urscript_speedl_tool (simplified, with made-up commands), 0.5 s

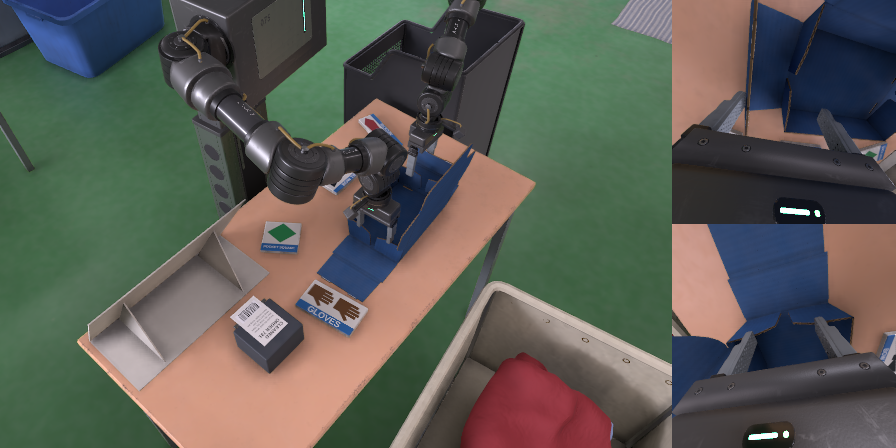R 92 1165 901, 1 100 0, -80 1 60, 82. L 227 1148 1127, -7 99 -10, -60 -12 -79, 100. Base. Camera 1252, -1 78 62, 100 1 0

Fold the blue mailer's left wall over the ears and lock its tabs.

right: speedl(in_tool([0.000, 0.000, 0.000, 0.00, 0.00, 0.00]), a=5)
right: rq_move(62)
left: speedl(in_tool([0.000, 0.056, 0.115, 0.21, 0.00, -0.01]), a=5)
left: rq_move(23)
set_base([0.000, 0.000, 0.000])
